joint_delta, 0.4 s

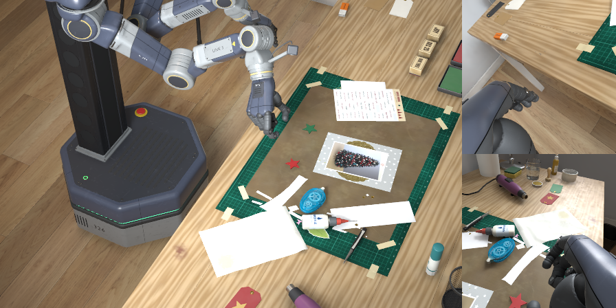R joints -20 61 18 69 -54 -92 84, 673 -229 114, 51 3 -86, 7 -100 1, 29, tips 16 17 107, 16 77 108, 6 43 74, -10 40 66, -22 39 59. L joints -74 61 60 103 -84 -97 46, 448 99 53, 5 -15 -99, -44 -89 11, 96, tips 15 12 123, 21 -106 124, 4 -106 125, -13 -107 122, -28 -104 102. Torso joints 389. Camera 1207 -1495 1495, -32 60 -73, 89 46 -2

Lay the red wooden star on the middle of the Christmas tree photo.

R500505500502498496495501t500500500i500500500m500500500r500500500l501500499 L504508493500493495495500 T457
